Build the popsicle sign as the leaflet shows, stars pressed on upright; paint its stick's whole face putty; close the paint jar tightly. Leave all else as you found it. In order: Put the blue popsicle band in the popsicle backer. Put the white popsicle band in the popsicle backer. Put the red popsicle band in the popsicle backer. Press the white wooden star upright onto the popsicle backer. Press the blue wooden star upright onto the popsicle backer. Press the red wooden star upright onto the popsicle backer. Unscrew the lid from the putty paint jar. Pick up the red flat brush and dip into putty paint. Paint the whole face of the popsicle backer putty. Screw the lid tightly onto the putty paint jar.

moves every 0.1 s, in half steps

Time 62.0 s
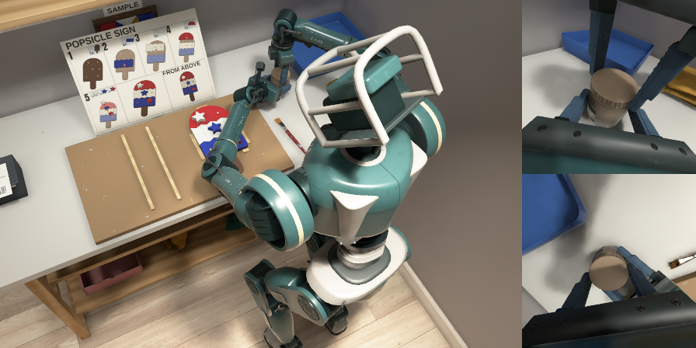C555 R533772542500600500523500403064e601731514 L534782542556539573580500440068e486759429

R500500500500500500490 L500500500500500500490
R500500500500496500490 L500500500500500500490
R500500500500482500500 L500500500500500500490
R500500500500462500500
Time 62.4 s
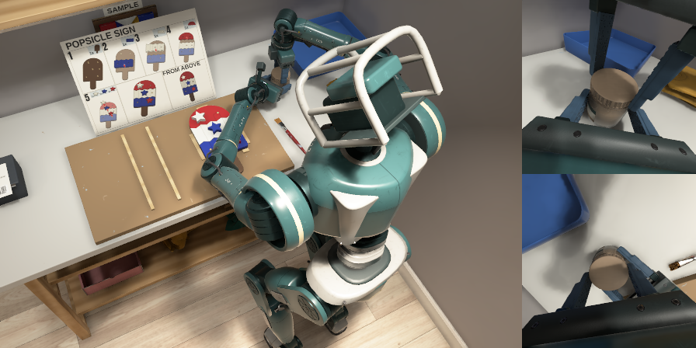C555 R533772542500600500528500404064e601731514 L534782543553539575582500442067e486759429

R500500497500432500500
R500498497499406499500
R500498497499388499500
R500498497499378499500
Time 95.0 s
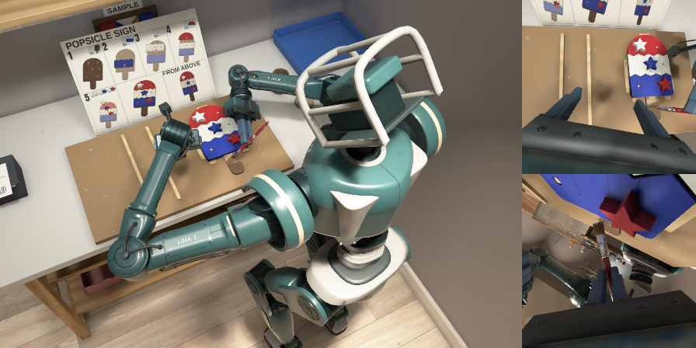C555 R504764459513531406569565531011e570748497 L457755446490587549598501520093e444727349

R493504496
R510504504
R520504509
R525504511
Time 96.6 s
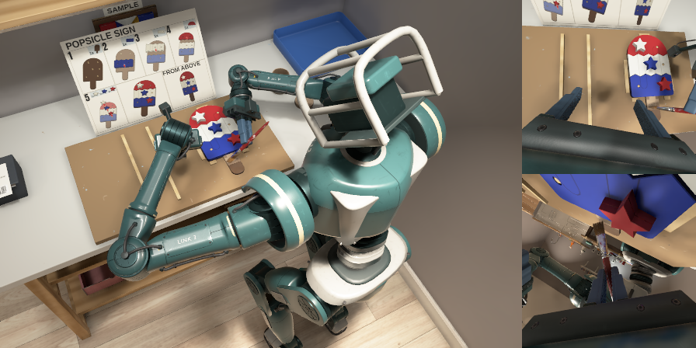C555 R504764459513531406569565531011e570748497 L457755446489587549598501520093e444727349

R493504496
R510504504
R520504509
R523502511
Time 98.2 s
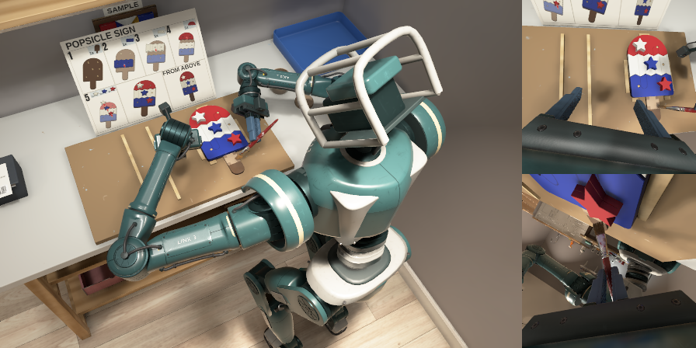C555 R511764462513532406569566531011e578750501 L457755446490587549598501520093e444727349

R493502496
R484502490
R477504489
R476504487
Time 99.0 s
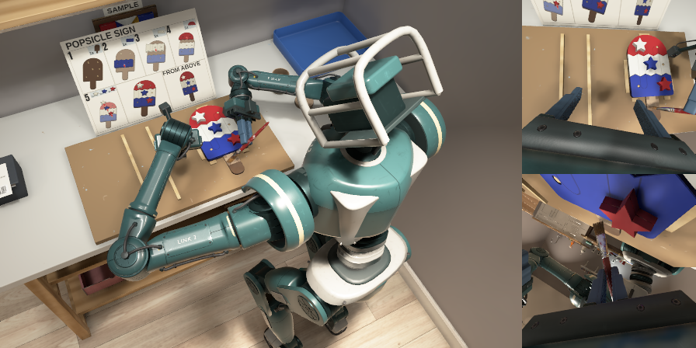C555 R504764459513531406569565531011e570748497 L457755446490587549598501520093e444727349

R494504494
R513504501
R524504504
R527502504
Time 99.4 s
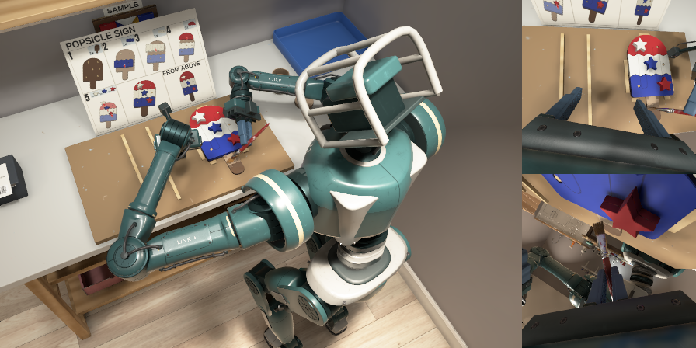C555 R505764458512531406569566531011e572749498 L457755446490587549598500520093e444727349

R527502504
R525502503
R527502504e520512506
R524502504500498497500
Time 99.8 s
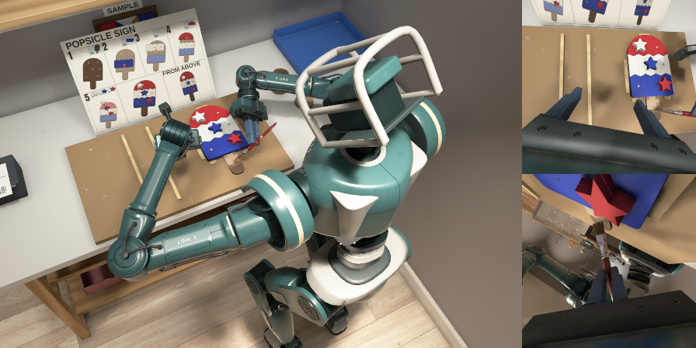C555 R510764459512532406569566531011e578751500 L457755446490587549598500520093e444727349

R506502500
R487502493
R477502489
R476504487
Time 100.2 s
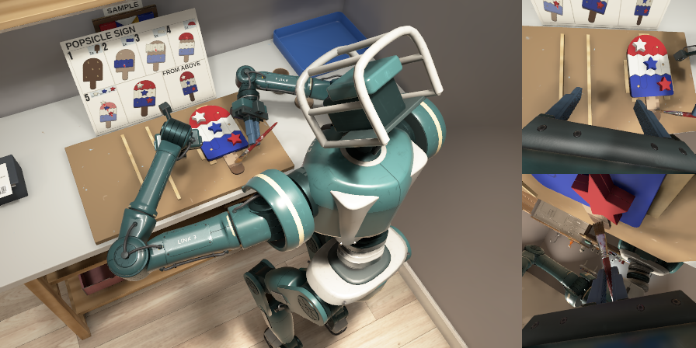C555 R510764459514531406569565532011e576751499 L457755446490587549598501520093e444727349

R476504487
R473504487
R473504487
R477504489
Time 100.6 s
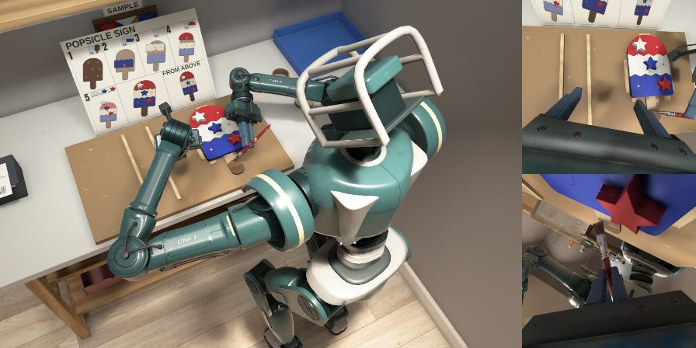C555 R505764456514531406569565532011e572750497 L457755446490587549598501520093e444727349

R493504496
R510504504
R518504510
R523502511
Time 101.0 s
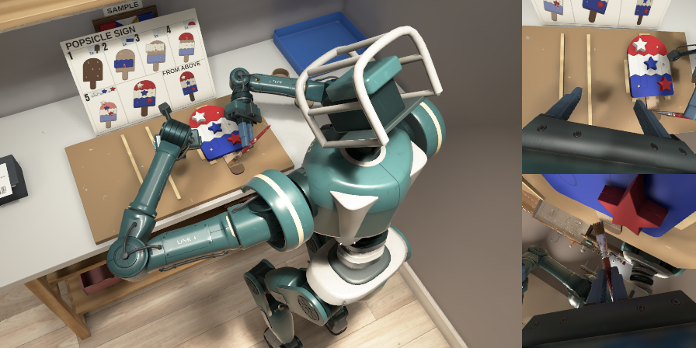C555 R506764456513531406569566531011e573750498 L457755446490587549598500520093e444727349

R524502513
R524502513
R523502511
R520502509
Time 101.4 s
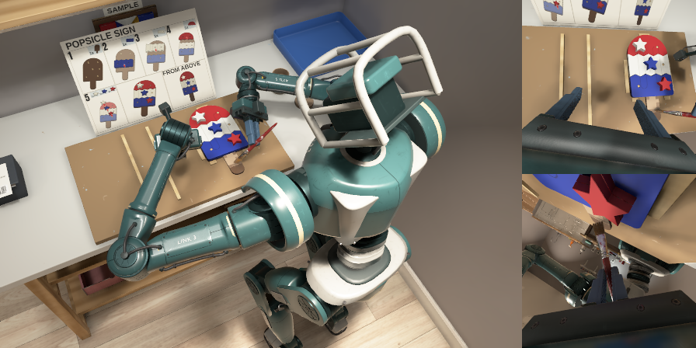C555 R511764459513531406569566531011e578751500 L457755446490587549598500520093e444727349

R506502503
R489502494
R477502489
R473504487
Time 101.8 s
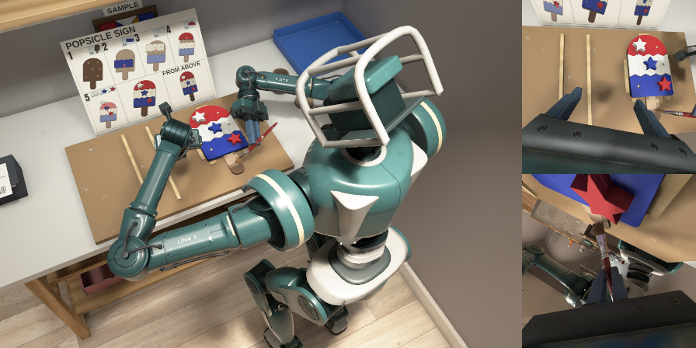C555 R510764458514531406569565532011e576751499 L457755446490587549598501520093e444727349

R475504489
R475504489
R473504487
R477504489
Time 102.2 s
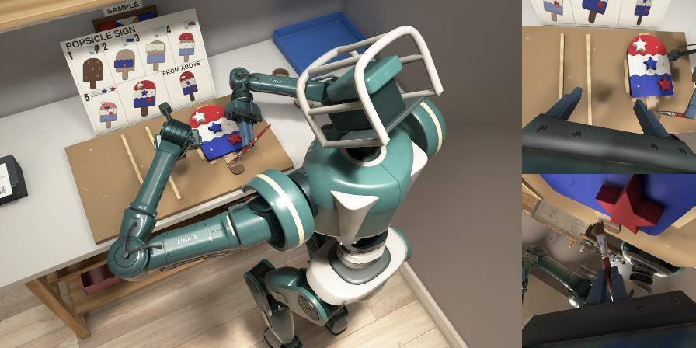C555 R505764456514531406569565532011e572750497 L457755446489587549598501520093e444727349

R493504496
R510504504
R520502509
R523502511
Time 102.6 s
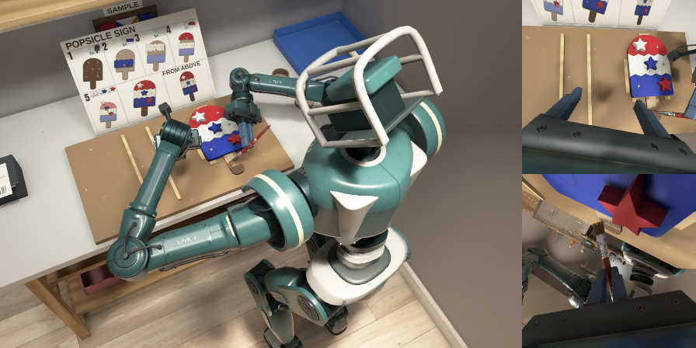C555 R506764456513531406569566531011e573750498 L457755446490587549598500520093e444727349

R523502511
R523502511
R523502511
R518502510
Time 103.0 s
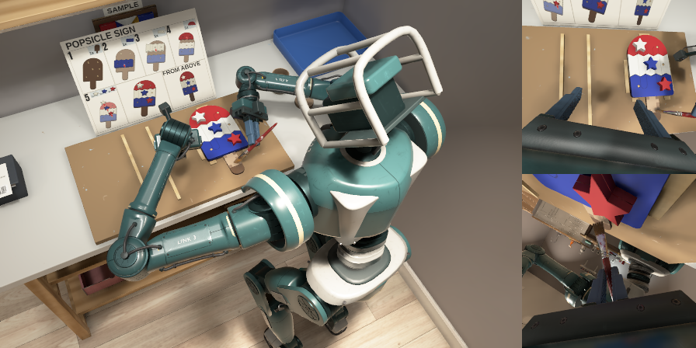C555 R511764459513531406569566531011e578751500 L457755446490587549598500520093e444727349

R511502506
hold
R501502501
hold
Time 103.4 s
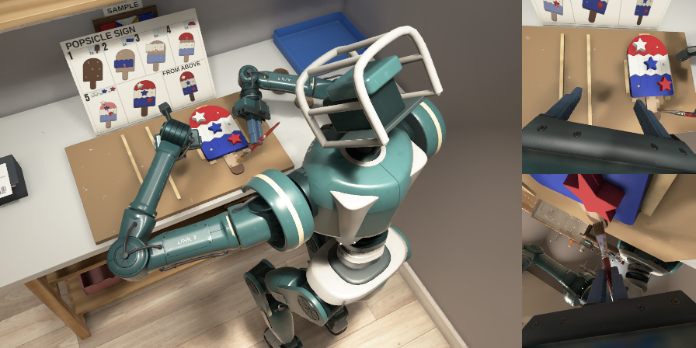C555 R512764459513531406569566531011e579751500 L457755446490587549598500520093e444727349

hold
hold
R493502496
R484502490
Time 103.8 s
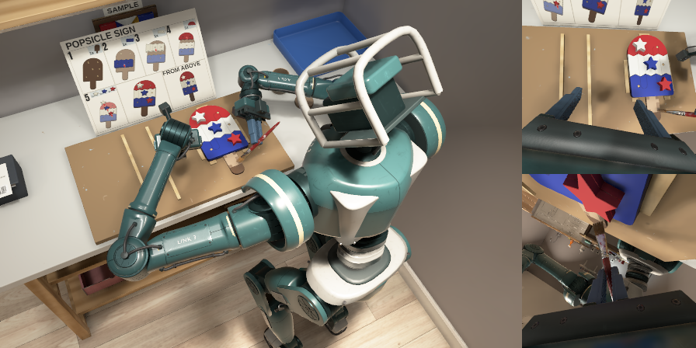C555 R512764459513531406569565531011e578751500 L457755446490587549598501520093e444727349

R477504489
R475504489
R473504487
R475504486
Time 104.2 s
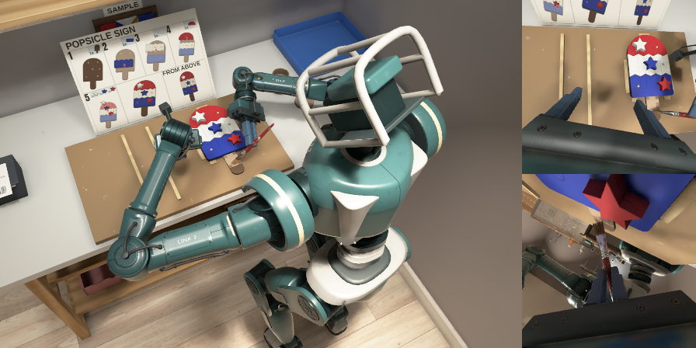C555 R508764457514531406569565532011e574750498 L457755446489587549598501520093e444727349

R475504486
R477504489
R493504496
R510504501
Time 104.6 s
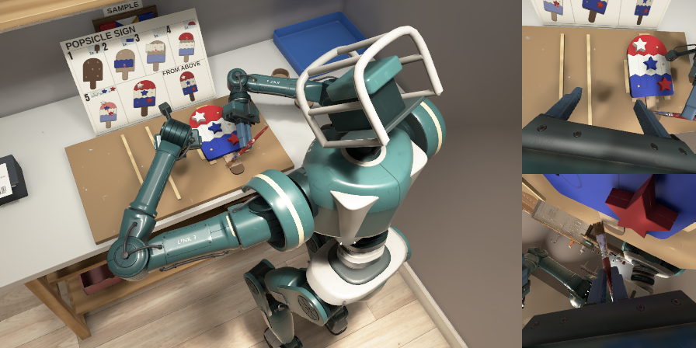C555 R504764455514531406569565532011e571750497 L457755446490587549598501520093e444727349

R523504503
R527504504
R528502503
R528502503
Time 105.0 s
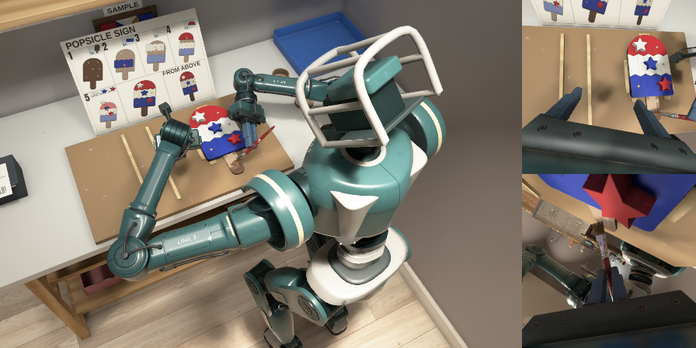C555 R509764456513531406568566531011e576751499 L457755446490587549598500520093e444727349

R527502504
R523502506
R506502500
R489502494
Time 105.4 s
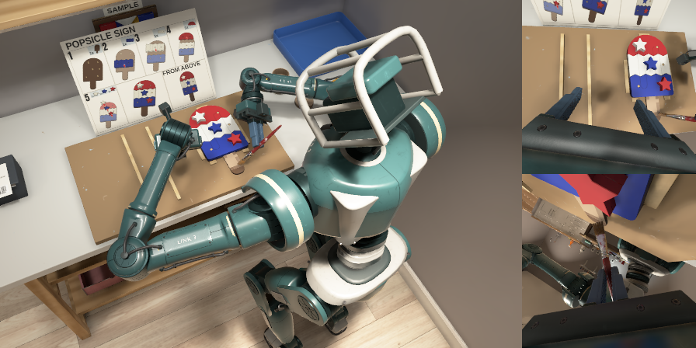C555 R513764457513531406569566531011e580752501 L457755446490587549598500520093e444727349

R477502489
R473504487
R473504487
R476504487
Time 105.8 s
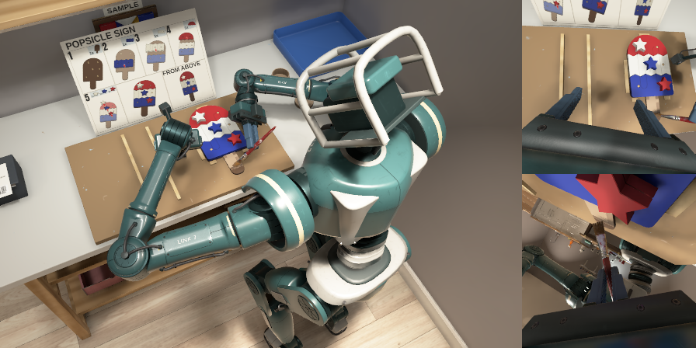C555 R509764455514531406569565532011e575751498 L457755446489587549598501520093e444727349

R475504486
R477504489
R492504497
R510504504
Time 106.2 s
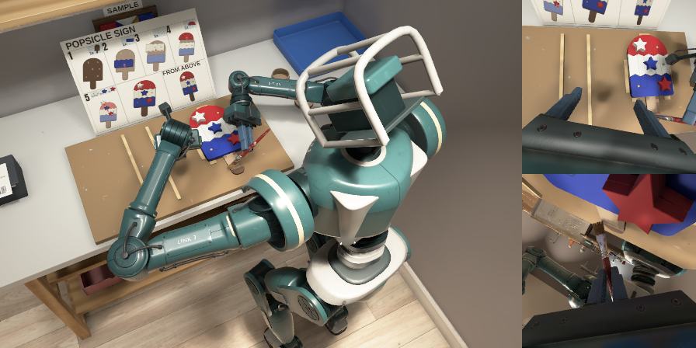C555 R505764453514531406569565532011e572751497 L457755446490587549598501520093e444727349

R518504510
R524502513
R524502513
R523502511
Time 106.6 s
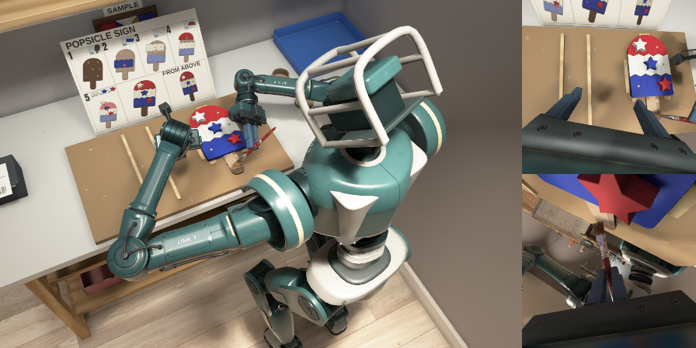C555 R510764455513531406569566531011e577752499 L457755446490587549598500520093e444727349

R523502511
R521502510
R506502503
R489502494
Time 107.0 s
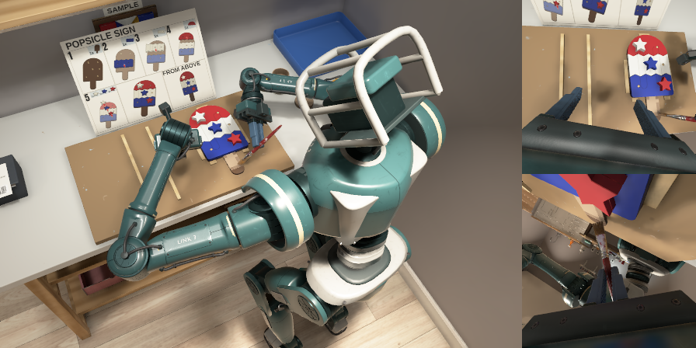C555 R513764457513531406569565531011e580752501 L457755446490587549598501520093e444727349

R477502489
R473504487
R473504487
R473504487
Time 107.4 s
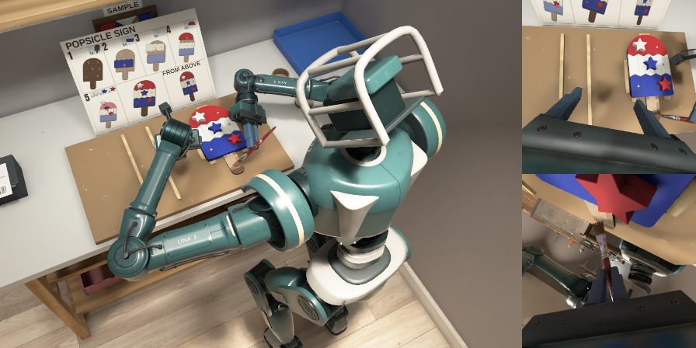C555 R509764455514531406569565532011e575751499 L457755446489587549598501520093e444727349

R473504487
R477504489
R493504496
R510504504
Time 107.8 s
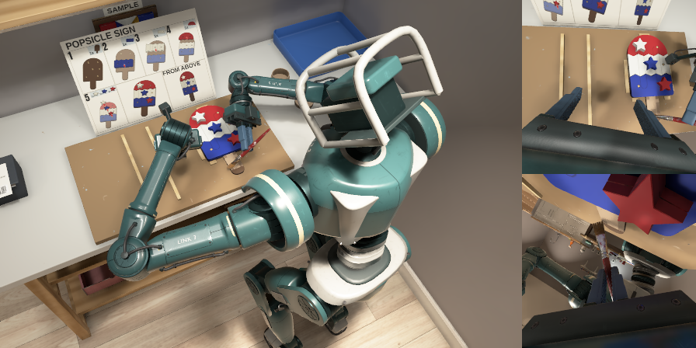C555 R505764453514531406569565532011e572751497 L457755446490587549598501520093e444727349

R520504509
R523502511
R523502511
R524502513
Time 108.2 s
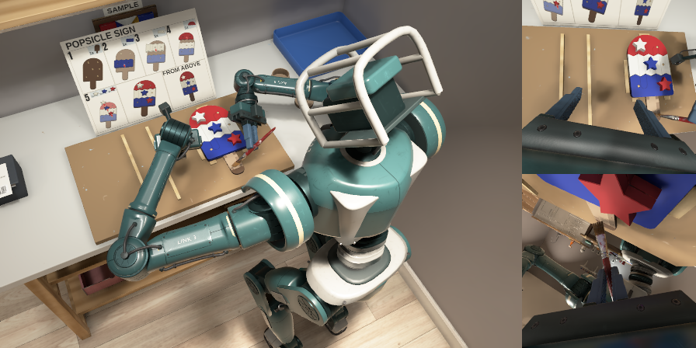C555 R509764455513531406569566531011e577752499 L457755446490587549598500520093e444727349

R523502511
R520502509
R511502506
hold
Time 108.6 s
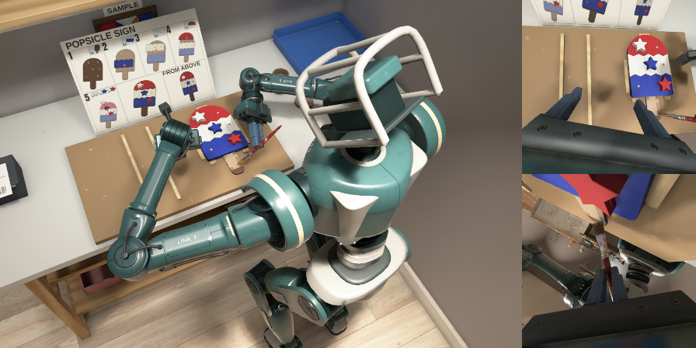C555 R513764457513531406569566531011e580752501 L457755446490587549598500520093e444727349

R501502501
hold
hold
hold
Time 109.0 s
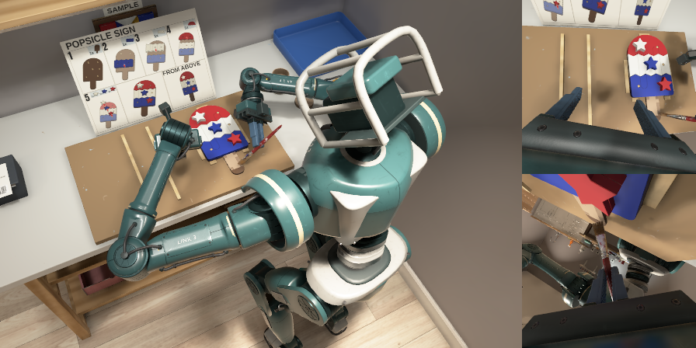C555 R513764457513531406569566531011e580752501 L457755446490587549598501520093e444727349

R493502496
R484502493
R477504489
R475504489
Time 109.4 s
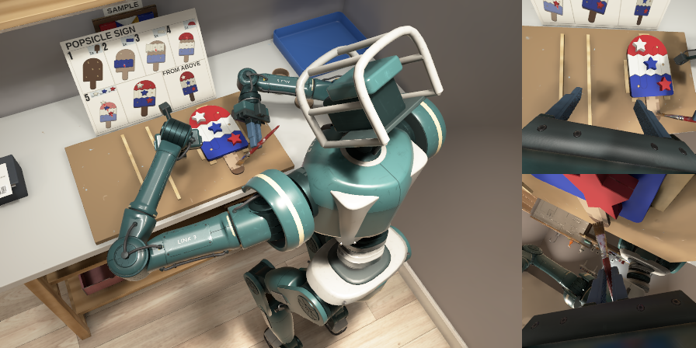C555 R511764456514531406569565532011e578752500 L457755446490587549598501520093e444727349

R476504487
R475504486
R473504487
R477504489
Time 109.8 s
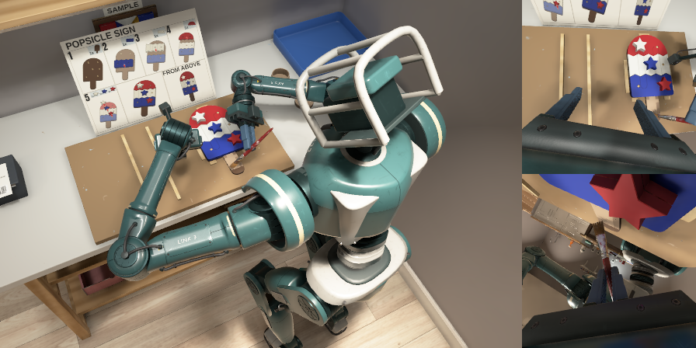C555 R507764454514531406569565532011e573751497 L457755446489587549598501520093e444727349

R493504496
R510504501
R523504503
R527504504
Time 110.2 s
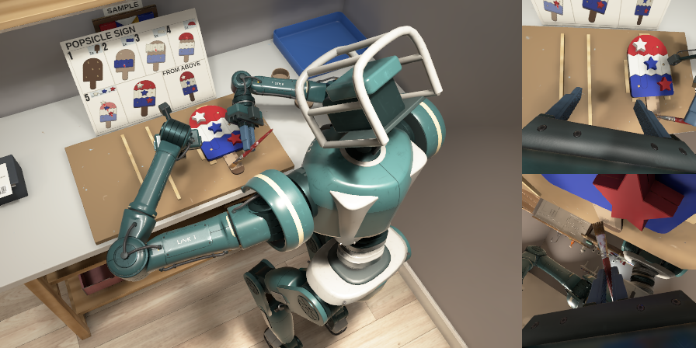C555 R507764453513531406569566531011e575751498 L457755446490587549598500520093e444727349

R527502504
R527502504
R528502506
R524504504
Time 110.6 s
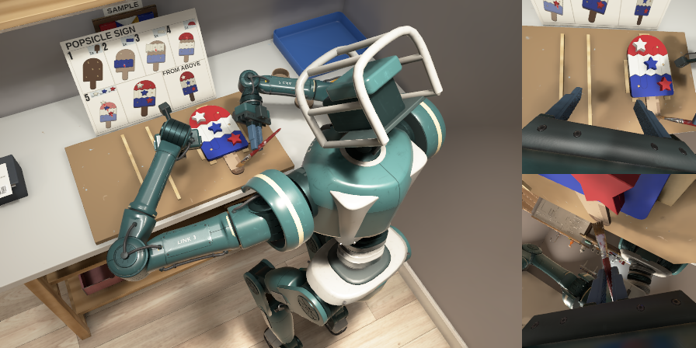C555 R513764454513531406569566531011e580753500 L457755446490587549598500520093e444727349

R506502500
R487502493
R477502489
R476504487
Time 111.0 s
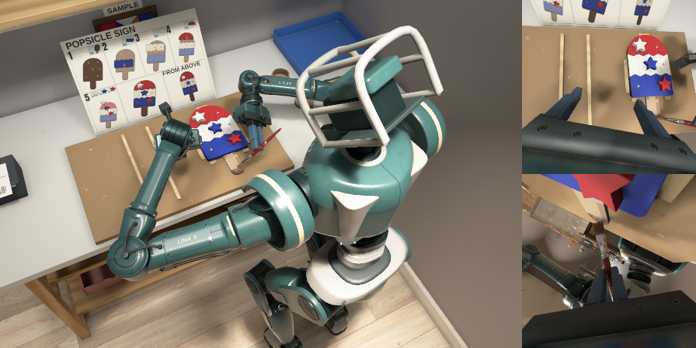C555 R513764454514531406569565532011e579752500 L457755446490587549598501520093e444727349

R476504487
R473504487
R473504487
R477504489
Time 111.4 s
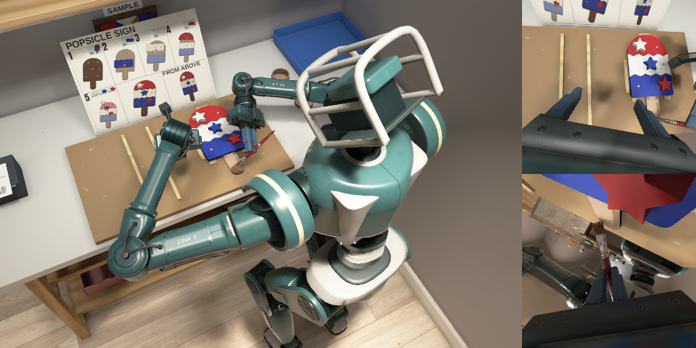C555 R507764451514531406569565532011e574752498 L457755446489587549598501520093e444727349

R493504496
R508504503
R518504510
R524504513
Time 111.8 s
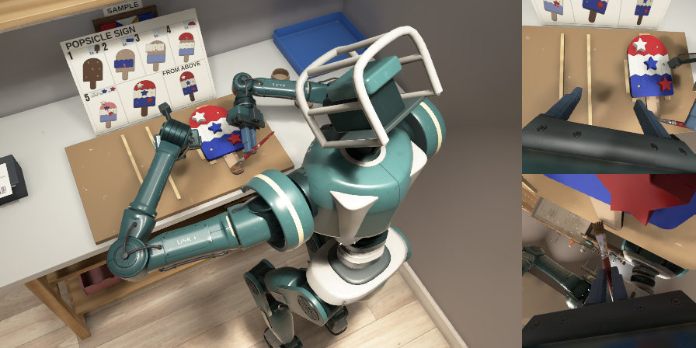C555 R508764452513531406569566531011e576752498 L457755446490587549598500520093e444727349

R524502513
R524502510
R524502510
R521502510
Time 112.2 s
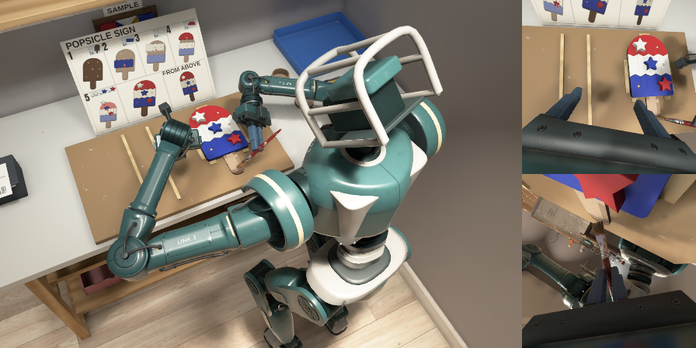C555 R513764454513531406569566531011e581753500 L457755446490587549598500520093e444727349

R504502504
R487502496
R477504489
R473504487
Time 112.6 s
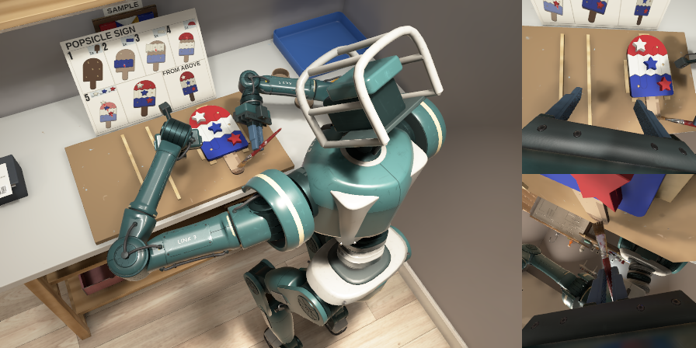C555 R512764454514531406569565532011e579752500 L457755446490587549598501520093e444727349

R473504487
R473504487
R475504489
R477504489
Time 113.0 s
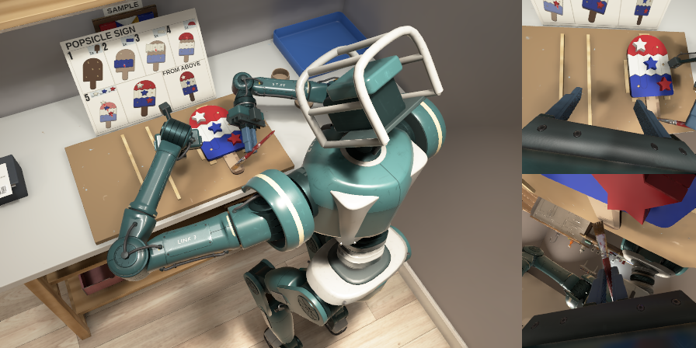C555 R508764451514531406569565532011e574751498 L457755446489587549598501520093e444727349

R493504496
R508504503
R518504510
R523504511
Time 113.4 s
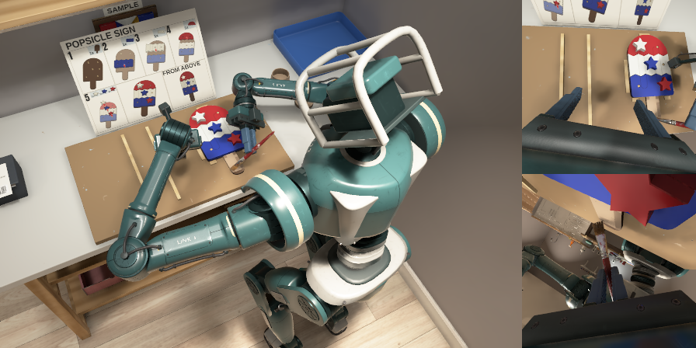C555 R508764452513531406569566531011e576752498 L457755446490587549598500520093e444727349

R524502513
R525502511
R523502511e521510504
R518502510e517508503
